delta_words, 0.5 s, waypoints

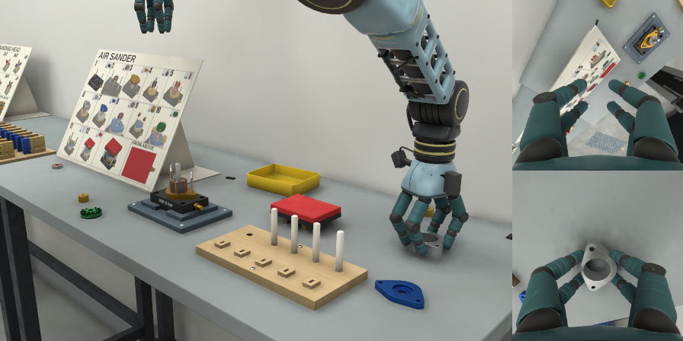R 267 358 793, 0 100 1, 91 -1 42, 32, tips 19 -24 130, 19 24 130, -19 25 131, -19 -24 131. L -210 42 1179, 0 100 0, -9 0 -100, 28, tips 18 22 131, 19 -22 131, -19 -22 131, -19 22 131. Base. Camera 1258, 0 29 96, 100 1 0

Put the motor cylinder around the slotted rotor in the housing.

R left 22 up 89 away 9 cw 18 close 15t499518494i500471487m500469487r500530487 L right 0 open 1t500499499i500500499m500500500r500500500 B500500500
